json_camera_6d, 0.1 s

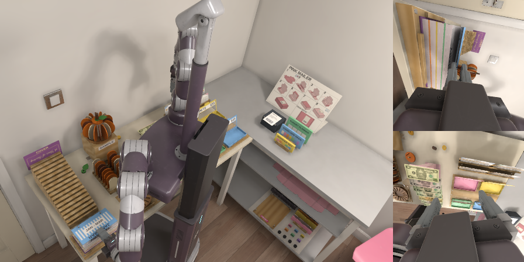R -103 -244 1710, -14 69 71, 43 -60 67, 94. L -410 435 1355, -71 -42 56, -1 -79 -61, 12. Base. Camera 1434, 13 -69 -71
{"right": {"position": [-0.103, -0.244, 1.710], "rotation": [-0.891, -0.398, 0.218, 0.433, -0.602, 0.670], "gripper": 0.094}, "left": {"position": [-0.410, 0.435, 1.355], "rotation": [-0.703, 0.438, -0.561, -0.011, -0.794, -0.607], "gripper": 0.012}, "base": [0.000, 0.000, 0.000]}

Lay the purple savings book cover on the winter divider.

{"right": {"position": [-0.102, -0.244, 1.710], "rotation": [-0.891, -0.399, 0.217, 0.433, -0.602, 0.670], "gripper": 0.094}, "left": {"position": [-0.400, 0.440, 1.345], "rotation": [-0.703, 0.438, -0.560, -0.011, -0.795, -0.607], "gripper": 0.012}, "base": [0.000, 0.000, 0.000]}
